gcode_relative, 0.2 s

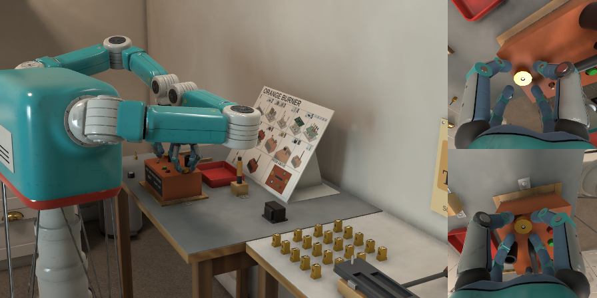R 353 -117 103, 0 0 -100, -41 91 0, 37, tips 0 -25 123, 25 0 123, 0 25 123, -25 0 123. L 378 29 102, 0 0 -100, 11 -99 0, 44, tips 0 29 123, 28 0 123, 0 -28 123, -29 0 123. Base. Camera -453 -1443 638, 55 78 -30, 81 -58 0

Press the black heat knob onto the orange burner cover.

T1 G91 G1 X7.4 Y-3.3 Z11.7 A0.0 B0.0 C3.0 S36.3
T2 G91 G1 X-4.9 Y5.4 Z12.7 A0.0 B0.1 C-1.0 S43.3
